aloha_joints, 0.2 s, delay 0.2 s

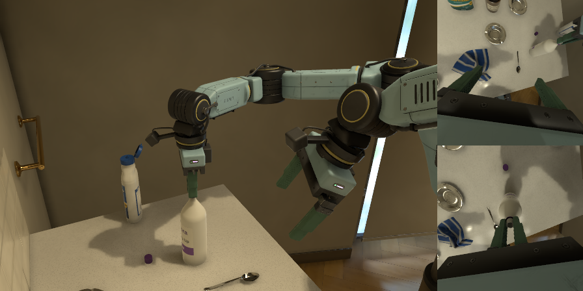R joints 77 53 -74 84 -98 94 -136, 508 -359 1123, 0 0 -100, -26 -97 0, 14. L joints 127 4 -118 102 -79 42 -106, 429 -93 1225, 33 -32 -89, -39 -90 18, 110. Torso joints 453. Camera 760 305 1588, -39 -81 -44, -90 44 0
[2.209, 0.073, -2.066, 1.787, -1.383, 0.737, -1.854, 1.00, 1.348, 0.923, -1.294, 1.461, -1.719, 1.649, -2.369, 0.13, 0.453]

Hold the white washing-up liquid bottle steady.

[2.115, 0.047, -2.156, 1.883, -2.037, 0.526, -1.482, 1.00, 1.406, 0.920, -1.274, 1.462, -1.695, 1.720, -2.364, 0.00, 0.454]
